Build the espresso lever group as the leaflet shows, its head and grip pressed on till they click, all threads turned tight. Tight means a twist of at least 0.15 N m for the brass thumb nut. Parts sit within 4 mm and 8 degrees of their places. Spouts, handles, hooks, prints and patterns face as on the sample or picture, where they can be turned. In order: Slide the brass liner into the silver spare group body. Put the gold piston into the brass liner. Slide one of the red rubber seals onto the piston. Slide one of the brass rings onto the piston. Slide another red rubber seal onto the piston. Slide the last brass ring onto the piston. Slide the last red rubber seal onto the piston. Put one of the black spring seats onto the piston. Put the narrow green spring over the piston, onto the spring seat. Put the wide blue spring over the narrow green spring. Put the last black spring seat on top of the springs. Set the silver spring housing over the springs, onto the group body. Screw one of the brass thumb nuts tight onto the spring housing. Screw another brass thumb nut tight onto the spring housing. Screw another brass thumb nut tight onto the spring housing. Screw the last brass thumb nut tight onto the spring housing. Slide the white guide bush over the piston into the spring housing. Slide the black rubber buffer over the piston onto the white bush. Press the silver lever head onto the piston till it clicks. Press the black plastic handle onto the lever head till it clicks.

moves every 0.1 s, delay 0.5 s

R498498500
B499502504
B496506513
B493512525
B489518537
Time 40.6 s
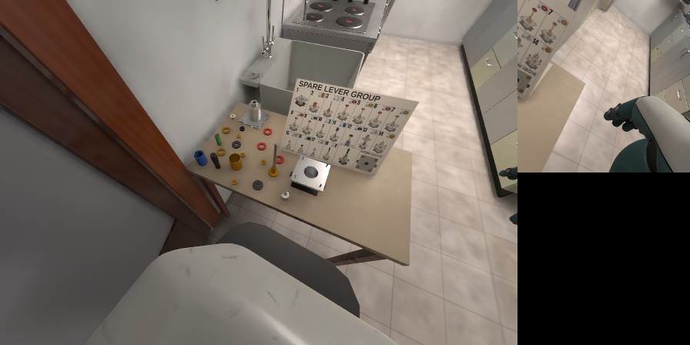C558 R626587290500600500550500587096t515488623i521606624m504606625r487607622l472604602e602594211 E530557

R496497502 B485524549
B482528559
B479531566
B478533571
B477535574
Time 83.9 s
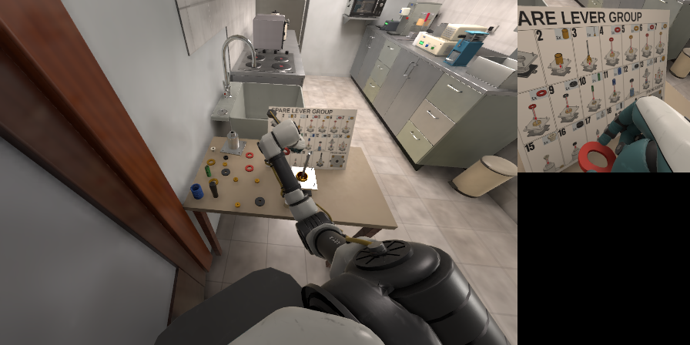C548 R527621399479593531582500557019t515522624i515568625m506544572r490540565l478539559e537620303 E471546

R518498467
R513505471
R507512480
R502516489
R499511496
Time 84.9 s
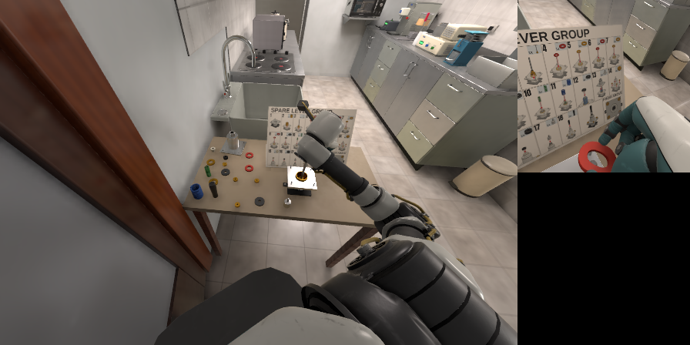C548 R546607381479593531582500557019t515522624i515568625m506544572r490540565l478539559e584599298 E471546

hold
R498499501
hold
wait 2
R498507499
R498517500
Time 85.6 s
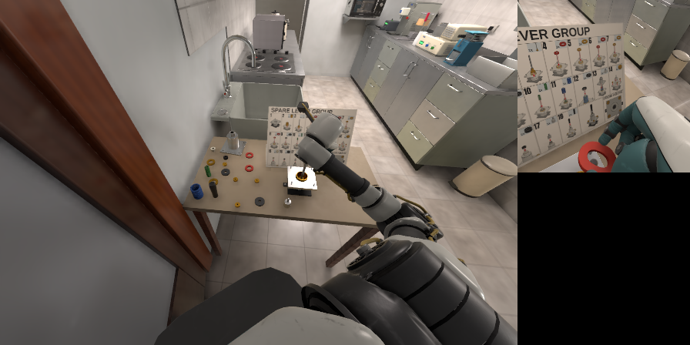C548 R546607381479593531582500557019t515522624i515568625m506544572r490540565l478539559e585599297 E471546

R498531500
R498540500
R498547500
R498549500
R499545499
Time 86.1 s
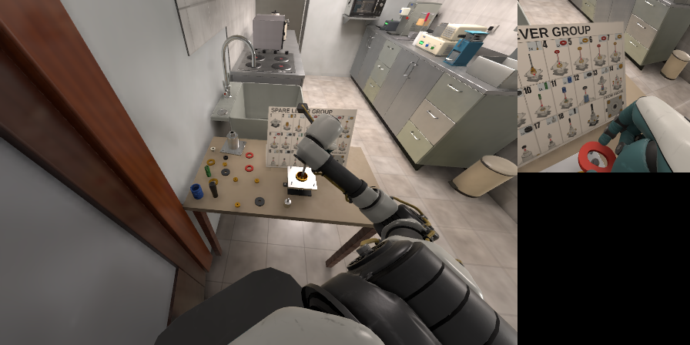C548 R546610381479593531582500557019t515522624i515568625m506544572r490540565l478539559e584601297 E471546

R499538499
R499527499
R499519499
R499509499
hold
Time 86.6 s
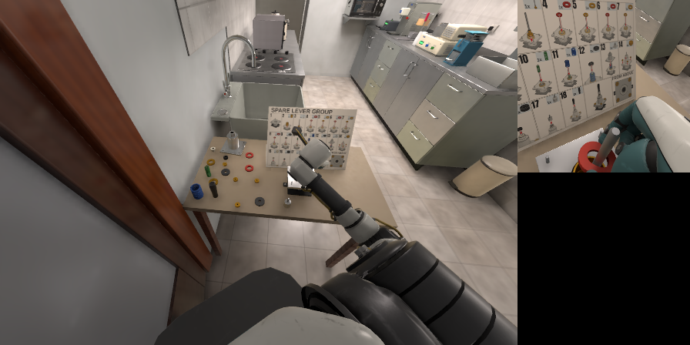C548 R546631381479593531582500557019t515522624i515568625m506544572r490540565l478539559e576614288 E471546

hold
hold
R500498500
R501498500
hold
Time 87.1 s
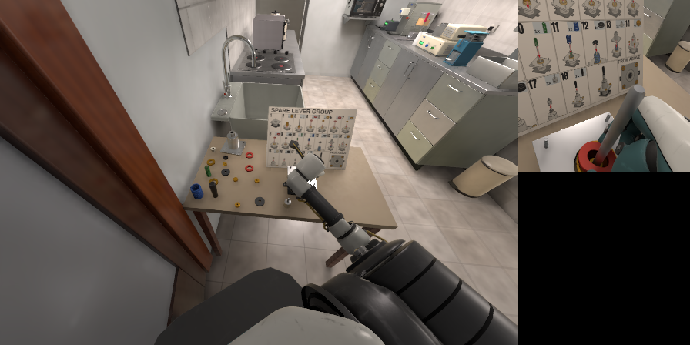C548 R546643381479593531582500557019t515522624i515568625m506544572r490540565l478539559e571620282 E471546

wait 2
Ri500499500
Rt500498500i500502500m500500501
Rt500494500i500508500r500500501
Rt500491500i500512500m500500502l501500501
Rt500492500i500510500
Rt500495500
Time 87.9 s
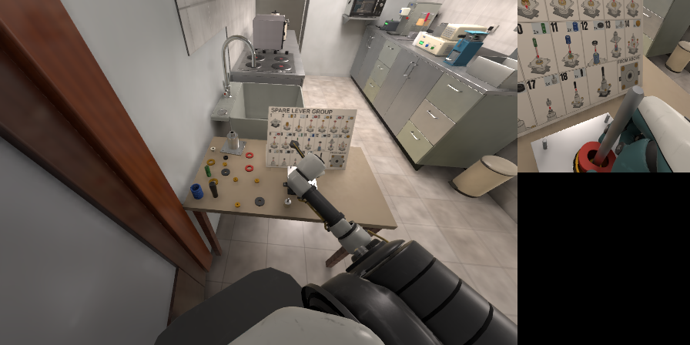C548 R546642381479593531582500557019t515522624i515568625m506544572r490540565l478539559e571619282 E471546

hold
hold
hold
hold
R502487495
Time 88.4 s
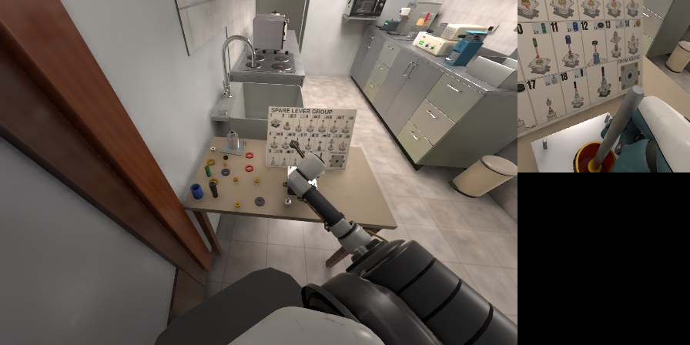C548 R546642381479593531582500557033t515514624i515579626m506544574r490540566l479539559e571619282 E471546

R506476490
R510474485
R511481483
R507489487
hold
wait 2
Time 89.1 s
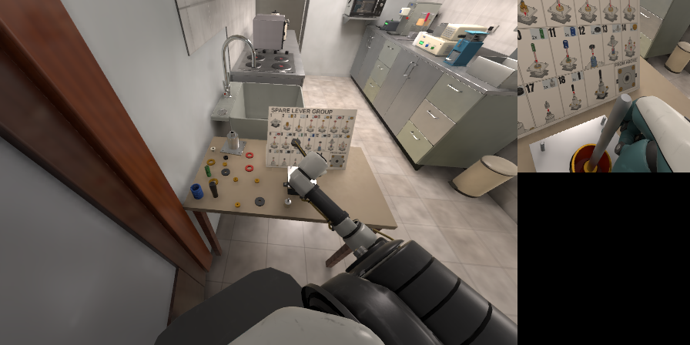C548 R547638380479593531582500557035t515512624i515581625m506544574r490540566l479539560e576616282 E471546

hold
Ri500502500
Rt500494501i500508501
Rt500486501i500516500
Rt500480499i500520498
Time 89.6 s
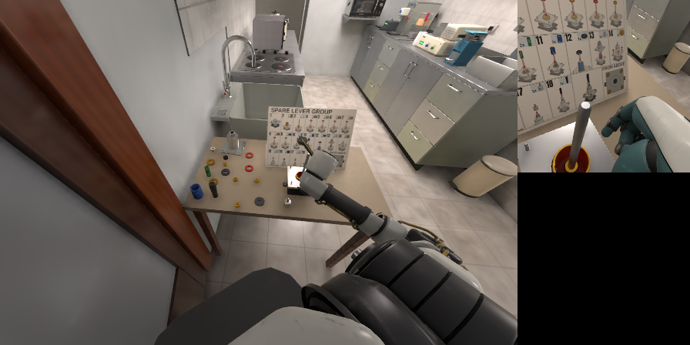C548 R550634375478593531582500557035t515512624i515581625m506544574r490540566l479539560e589604283 E471546

Rt500482498i500516498
hold
hold
hold
hold
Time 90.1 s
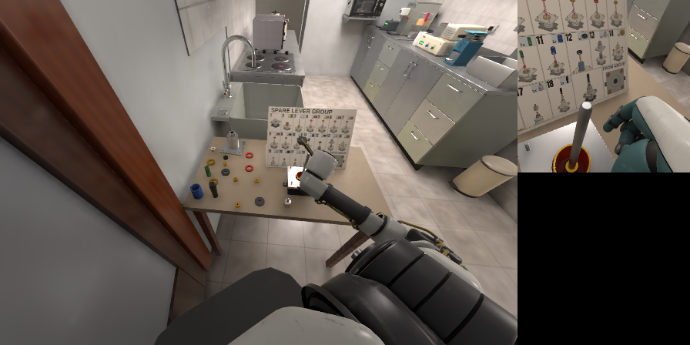C548 R550634375478593531582500557051t515502625i515593626m506544574r490540566l479539560e589604283 E471546

hold
R497486501500499500500t500504501i500498501
R494472503t500516501i500488501
R491457505500498500500t500516500
R488451506500497500500t500512496i500488496
R487447506500496500500t500509491i500489488
R486448507500496500500t501511484i501487483e497481524
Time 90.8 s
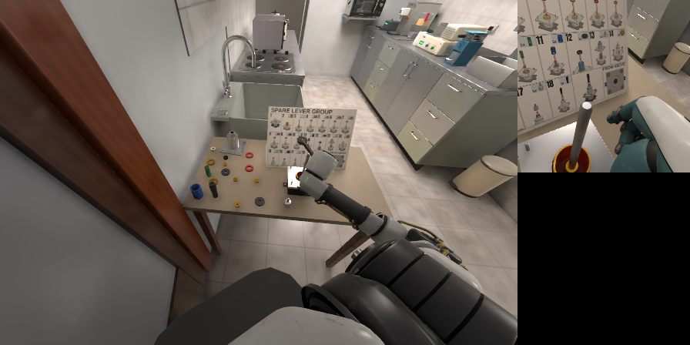C548 R550634375479593531582500557071t515488623i515604624m506544574r490540566l479539560e589604283 E471546

R485458508500496500500t501509494i500496498e470530518
R483471509500496500500t500506498i500496499m500500497r500500498l500500498
R482479509500495500500t500501497i500499497m500499500r500500501l500499500
R481481510500495500500t499500498i500497496m500500499r500500499l500500499
R475484514500493500500t500503498i501497498m500500498r500500498l500501498
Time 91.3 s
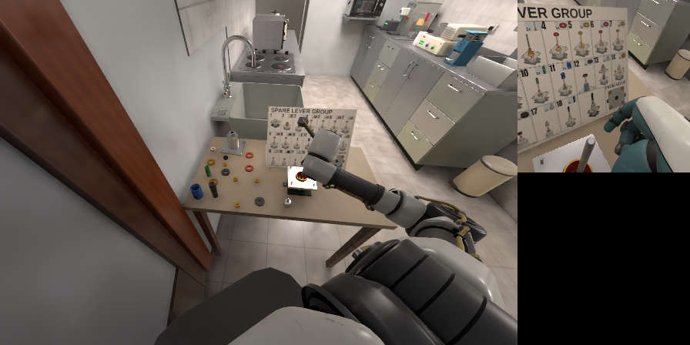C548 R547614377477593530580500561043t515507620i515586621m506544574r490540566l479539560e596586293 E471546

R466489519500490500500t500500497i500500497m500501501r500500501l500500501
R459501523500488500500t500499500i500501499m500500501r500500501l500500501
R459514523500488499500t500501500i500499499m500500499r500500499l501500500
R464529520500490499500t500498500i500502500m500500501r500500501l500500501
R473539514501492500500t500501498i500499499m500500501r499500500l501500500
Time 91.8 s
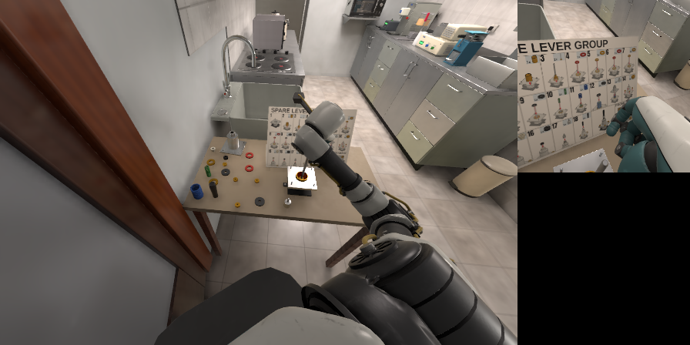C548 R540599382475593528575500566029t516516610i516578611m506543573r490540566l479539559e576603303 E471546

R481546510501494500500t500503498i500497498m500500498r500501498l500500498
R487548507501496500500t501506498i501494498r500500497
R489542505501497500500t500498499i500502499m500500499r500500499l500500499
R492531503m500500503r500500502l500500502
R495517501r500500502l500500502
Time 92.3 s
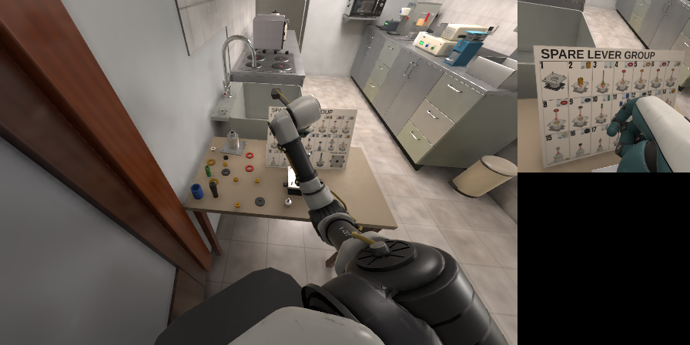C548 R522603392471593522561501579028t515517610i516577610m506544572r490540565l479539559e544614309 E471546

R498507499t500499500r500500502l500500502
hold
R500498499500499500500
hold
hold
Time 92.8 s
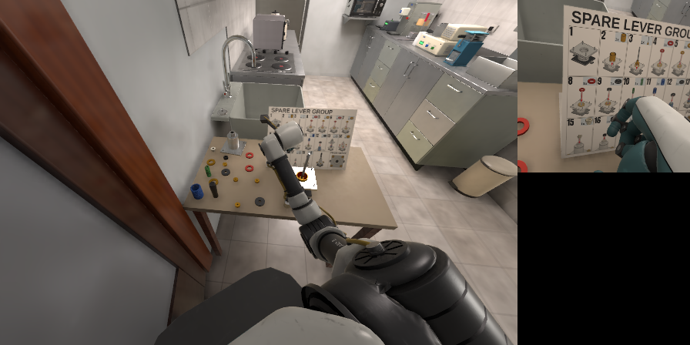C548 R515624397469593521555500583028t516517607i516577608m506544572r490540564l479539558e539622300 E471546

hold
R499498498 B500500501
B500500503
B501501505
B501501507
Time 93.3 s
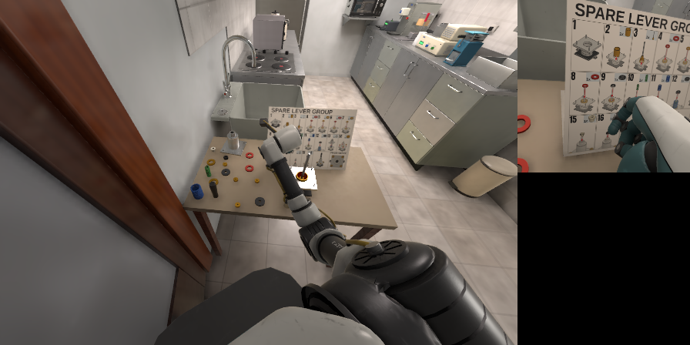C548 R514626397469593521555500584030t516516607i516578608m506544574r490540566l478539560e539622300 E471546

B501501509
B501501510
B501501511
B501501513
B501501514
B501502515
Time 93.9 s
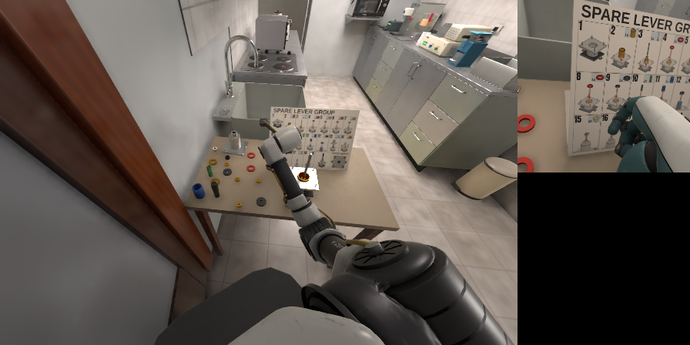C548 R514626397469593521555500584030t516516607i516578608m506544574r490540566l478539560e539622300 E471546

B502502516
B502502517
B502501517
B501501517
B501502517
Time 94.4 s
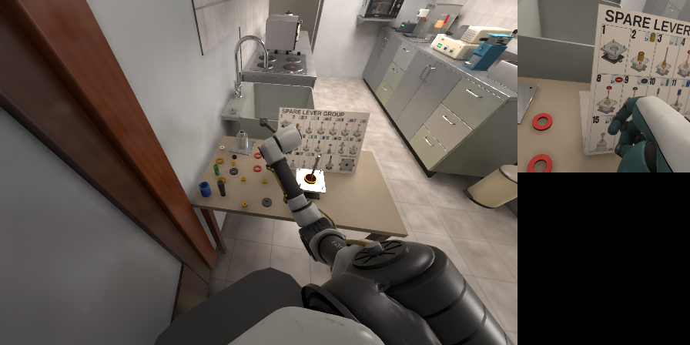C548 R514626397469593520555500584030t516516607i516578608m506544574r490540566l478539560e539622300 E471546

B501502517
B502502517
B502502517
B502501515
B501501514
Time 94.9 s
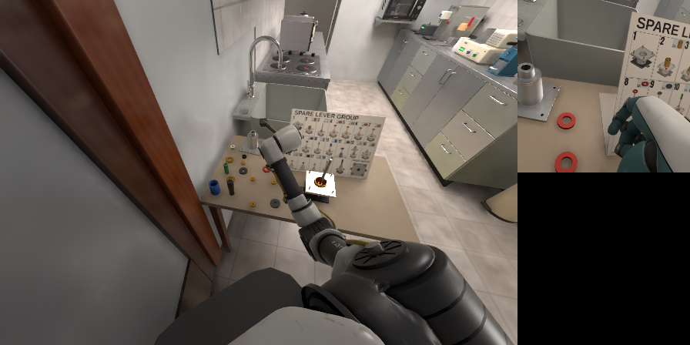C548 R514626397469593520555500584030t516516607i516578608m506544574r490540566l478539560e539622299 E471546

B501501513
B501501512
B501501511
B501501510
B501501508
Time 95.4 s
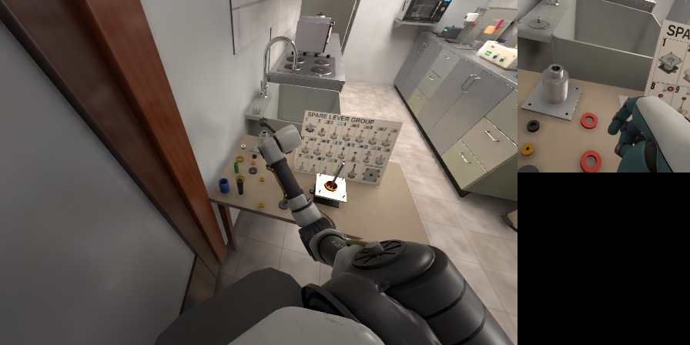C548 R514626397469593520555500584030t516516607i516578608m506544574r490540566l478539560e539622300 E471546

B501501506
B500501504
hold
hold
hold
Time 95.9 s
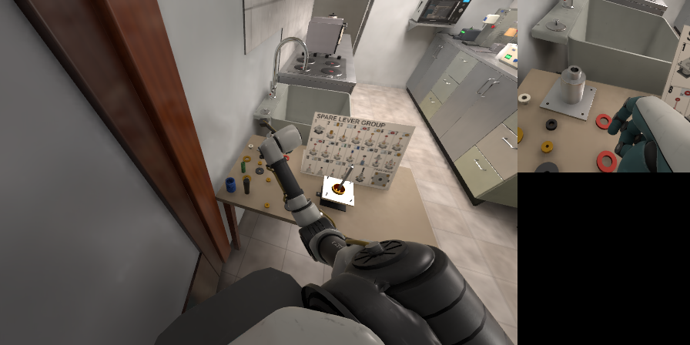C548 R514626397469593520555500584030t516516607i516578608m506544574r490540566l478539560e539622300 E471546

hold
hold
hold
hold
hold
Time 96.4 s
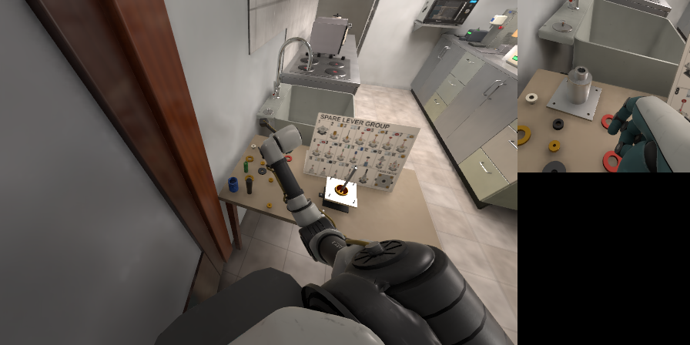C548 R514626397469593521555500584030t516516607i516578608m506544574r490540566l478539560e539622300 E471546

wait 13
R490507505500498500500
R479517512500495500500
R468528514500492500500
R462534511501489500500
R460539501501486500500
R462539492501484500500
R465538481500483501500
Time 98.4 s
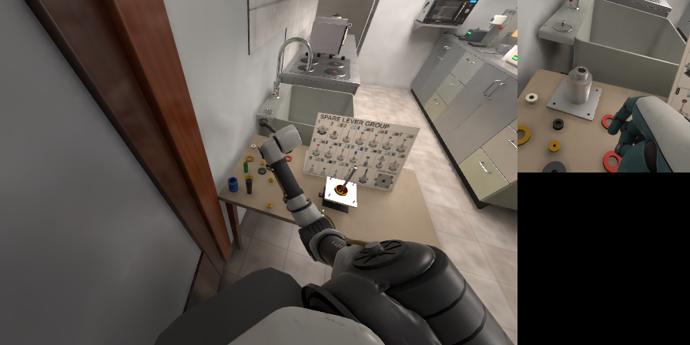C548 R513627398469593520554500584030t516516607i516578608m506544574r490540566l478539560e538622300 E471546

R467537475500483501500
R474529477500486501500
R481521483501490500500
R489510490
R496503495500498500500
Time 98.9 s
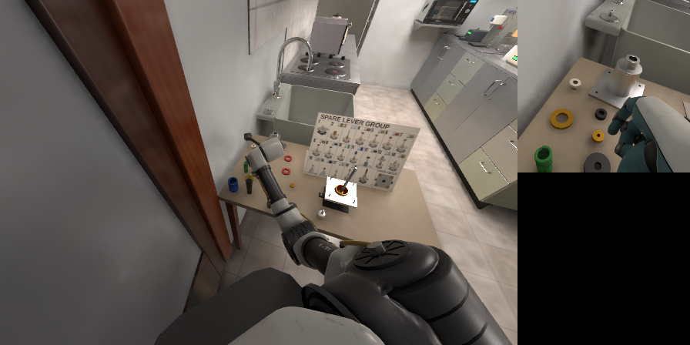C548 R496645401466593513536500593030t516516607i516578608m506544574r490540566l478539560e526624297 E471546

hold
hold
hold
hold
hold
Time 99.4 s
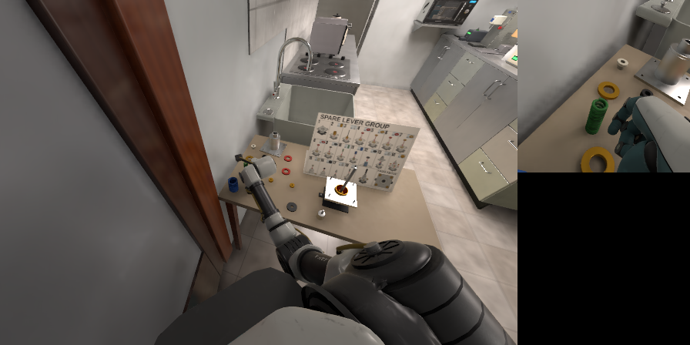C548 R484659392463593506516500599030t516516607i516578608m506544574r490540566l478539560e522628289 E471546

hold
R500498498
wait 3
R500507500
R500515500
R500518499
R499515499
R499511499
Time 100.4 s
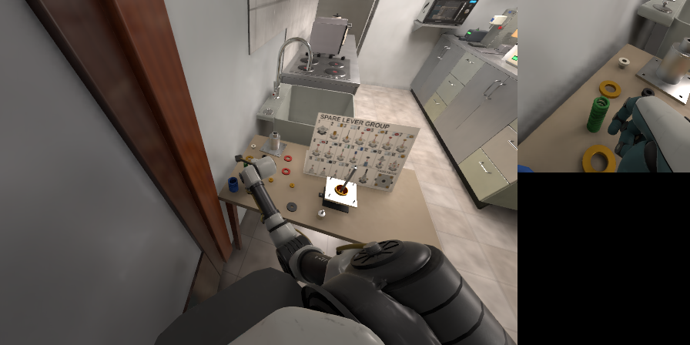C548 R484659391463593506515500599030t516516607i516578608m506544574r490540566l478539560e522628288 E471546

R500508499
R500504498
hold
hold
hold
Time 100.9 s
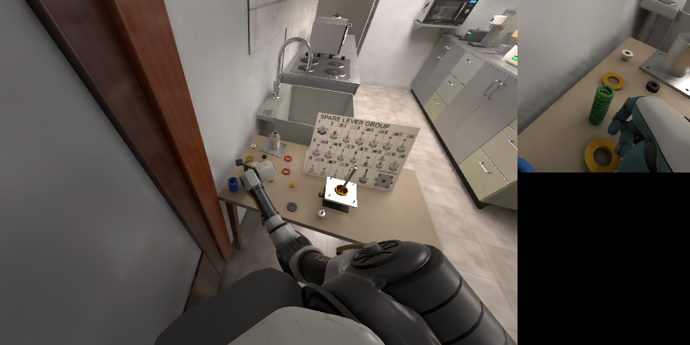C548 R484665392463593505515500599030t516516607i516578608m506544574r490540566l478539560e522628288 E471546

Rt499499500
hold
R500499499
R500500499t500499500
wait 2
Rt500504499i500495500
R499499499
Rt501505500i501495500
Rt500501500i500499500
Rt500502500i500498499m500500499r500500499l501500499
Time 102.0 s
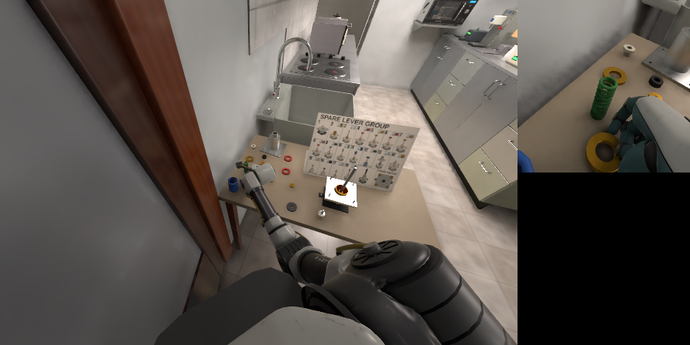C548 R484668392463593506515500599030t516516607i516578608m506544574r490540566l478539560e522628288 E471546

R500497499t500504499i501495499m500500497r500500497l501500497
R500490499t500506499i501494498
R500482499m500500497r500500497l501500497
R499479499t501506498i501494498m500500497r500500497l501500498
R499480499t501504499i500496499m500500497l500500498
R500487499t501505499m500500497r500500497l500500498
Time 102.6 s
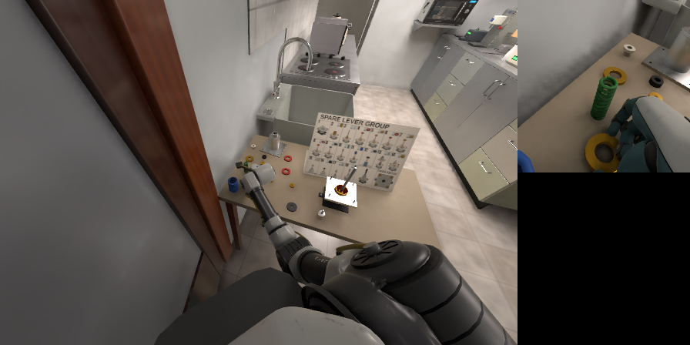C548 R484668392463593506515500599025t516519607i516575608m506544574r490540566l479539559e522628288 E471546

Ri501495499m500500497l500500498
Rt500506499i501494499m500500497r500501497l500501498
Rm500500497l500501498
R499497499t501507498i501493498m500500497r500501498
R505494501500498500500m500501498r500501498l500501499
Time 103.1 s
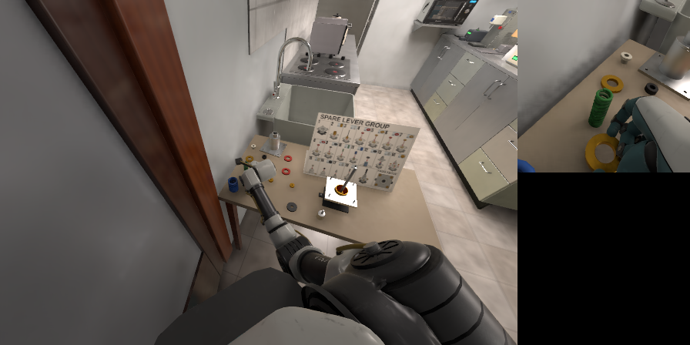C548 R484662391463593506516500599024t516520606i517573607m506544569r490540561l479539555e522628288 E471546

R515487505500493500500
R527480509500488500500
R536474512500485500500m500501499r499501499l500501499
R538471513501483500500
R536468511500481500500
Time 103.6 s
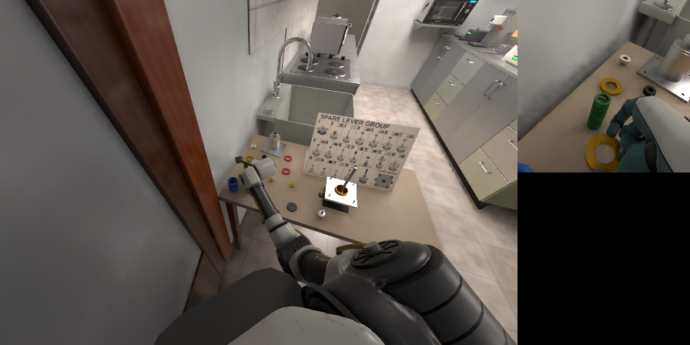C548 R484661392463593506515500599024t516520607i517573608m506544564r490541558l479540552e522628288 E471546

R530468507500481500500
R523468503500481501500
R514469498500481501500
R505468494500481500500
R498469491500481500500
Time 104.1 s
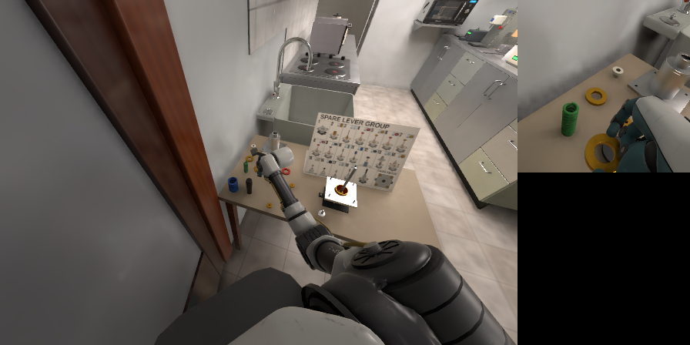C548 R497652396463593498496500600024t516520607i517573608m506545563r490542556l478542551e539624296 E471546

R494471488500482500500
R493474489500484500500
R494479490500488500500
R496486493500492501500
R498492496
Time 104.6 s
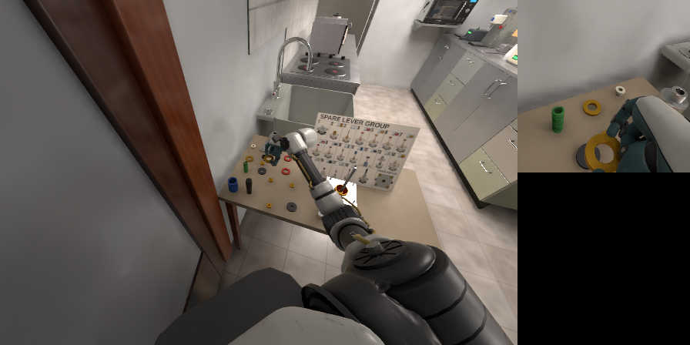C548 R507637397465593487464500593024t516520607i517573608m506546562r490542556l478542551e555613306 E471546

hold
hold
hold
B501498495
R500498499 B503492482
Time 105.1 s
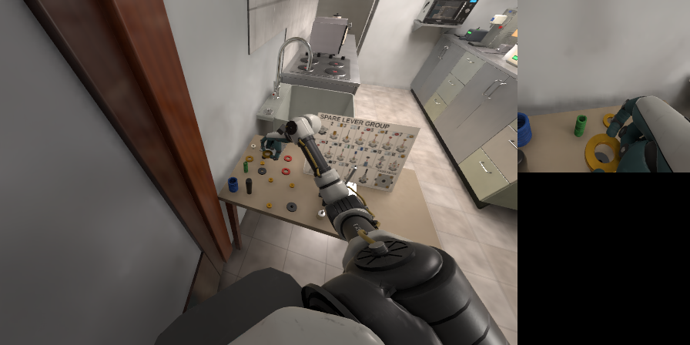C548 R505627392469593479442500582024t516520607i517573608m506546562r490542556l478542551e557608311 E471546

B505484464
B507477450
B508474442
B508475444
B507478452
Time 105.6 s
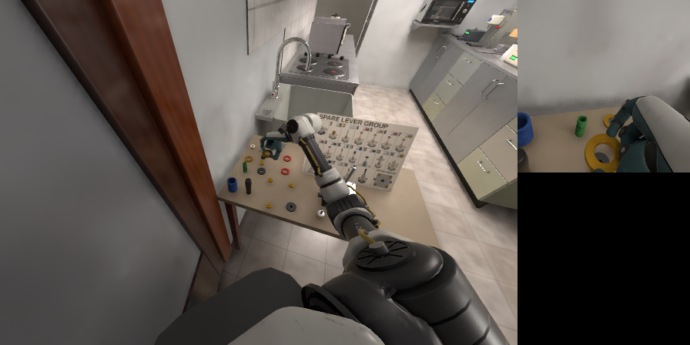C548 R505626392469593478442499581024t516520607i517573608m506546562r490542556l478542551e557608311 E471546

B505485466
R496497496500500499500 B502494484
R497497497
hold
hold
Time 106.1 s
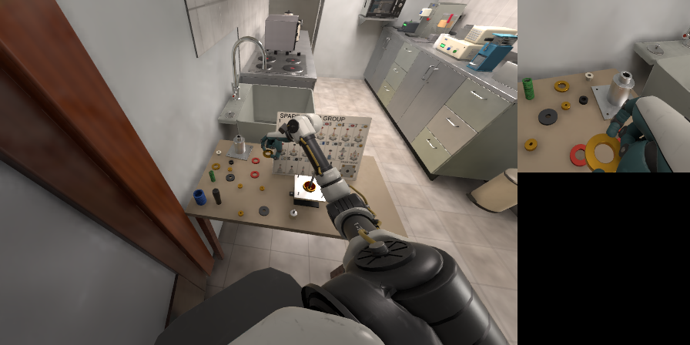C548 R505627392469592478442499581024t516520607i517573608m506546562r490542556l478542551e555608310 E471546

hold
hold
hold
hold
hold
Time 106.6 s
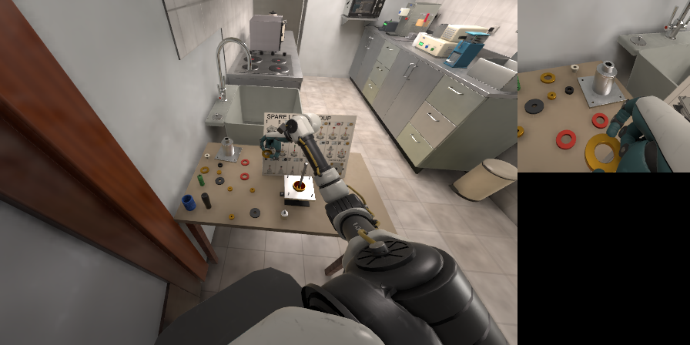C548 R505626392470593478442500581024t516520607i517573608m506546562r490542556l478542551e557608311 E471546

hold
hold
R507493494500496500500
R514486489500491500500
R522480483500486500500
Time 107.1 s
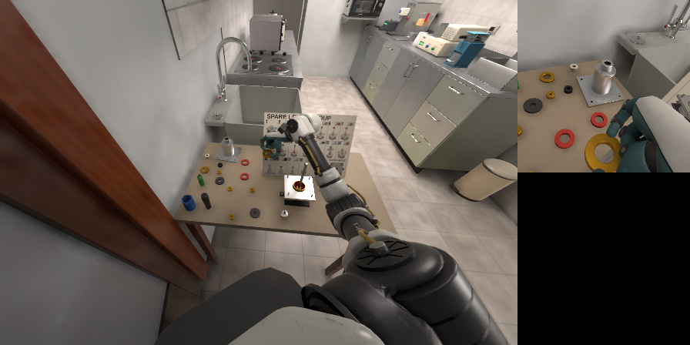C548 R505626392469593478442500581024t516520607i517573608m506546562r490542556l478542551e557608311 E471546

R526477480500483500500
R528475478500481500500
R528475478500481500500
R528477478500481500500
R528479478500481500500
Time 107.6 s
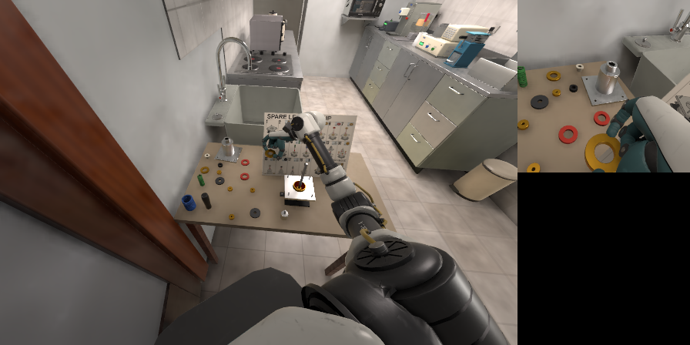C548 R509624390471593476436500577024t516520607i517573608m506546562r490542556l478542551e561606311 E471546

R528481478500481501500
R528485478499481501500
R528494478499482500500
R526502479500483500500
R521506483500486500500
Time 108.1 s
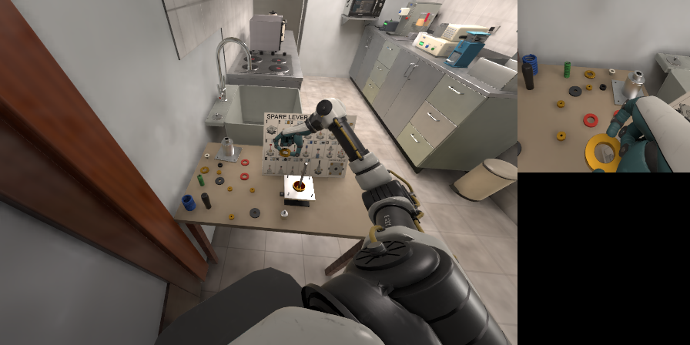C548 R523613379481593469415500553024t516520607i517573608m506546562r490542556l478542551e577593311 E471546

R515506487500489500500
R508504492
hold
hold
hold
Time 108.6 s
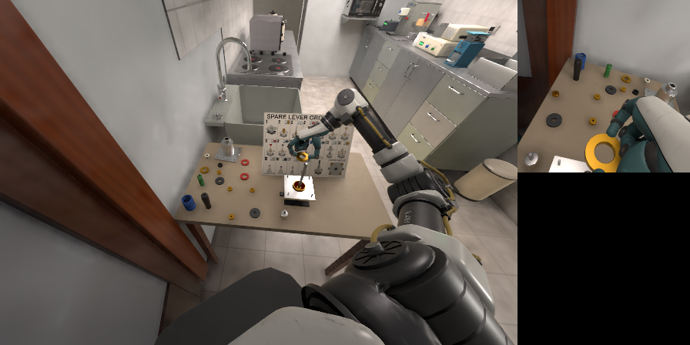C548 R537610369491593464403500524024t516520607i517573608m506546562r490542556l478542551e587581308 E471546

R500506498
R501516498
R501529498
R500539499
R499548499
R498551500
